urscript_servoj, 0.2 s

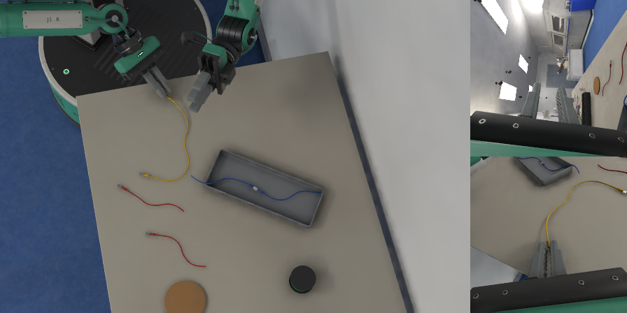R joints -22 45 -31 120 -35 -55 -96, 410 -327 27, 80 -19 -57, -24 -97 -2, 7. L joints 57 -12 -102 54 46 31 97, 531 -377 191, 11 -99 13, 21 -11 -97, 26. Torso joints 819. Camera 947 -979 1703, -17 33 -93, 84 54 4
servoj([-0.3824, 0.7810, -0.5381, 2.0925, -0.6149, -0.9555, -1.6800]) # right
rq_move(239) # right
servoj([0.9893, -0.2008, -1.7829, 0.9353, 0.7966, 0.5447, 1.6852]) # left
rq_move(196) # left
set_torso([0.819])

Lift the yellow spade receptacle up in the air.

servoj([-0.4632, 0.8607, -0.4351, 2.1555, -0.6106, -0.8087, -1.5244]) # right
rq_move(255) # right
servoj([0.9886, -0.2021, -1.7837, 0.9331, 0.7962, 0.5454, 1.6853]) # left
